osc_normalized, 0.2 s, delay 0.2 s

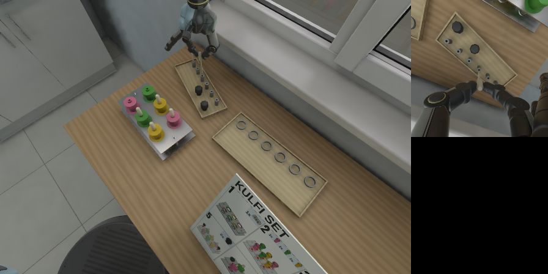R 878 -239 157, 1 0 -100, 17 98 0, 7, tips 0 -16 175, 30 117 163, 0 14 177, -30 117 163. Base. Camera 304 -419 689, 42 13 -90, 26 -97 -2

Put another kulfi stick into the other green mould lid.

[-0.193, 0.189, 0.176, 0.000, 0.000, 0.000, 1.00, 0.000, 0.013, 0.000, 0.000, -0.031, 0.016, 0.000, -0.012, -0.006, 0.000, -0.031, 0.017, 0.000, 0.000, 0.000]
